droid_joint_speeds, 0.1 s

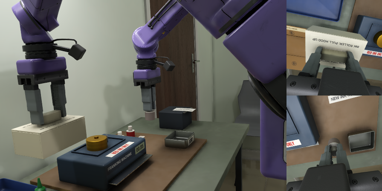R joints 150 3 6 101 8 -58 24, 514 -219 964, 0 0 -100, 0 -100 0, 14. L joints 141 12 29 83 -6 -80 53, 558 151 1024, 0 0 -100, 3 -100 0, 55. Torso joints 713. Base. Camera 77 563 1154, 50 -85 -17, -87 -49 -7

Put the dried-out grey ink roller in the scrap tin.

[0.06, 0.27, -0.36, 0.37, -0.31, 0.42, -0.38, 1.00, -0.01, 0.00, 0.00, -0.01, 0.00, 0.00, 0.00, 0.52, 0.000, 0.000, 0.000, 0.00]
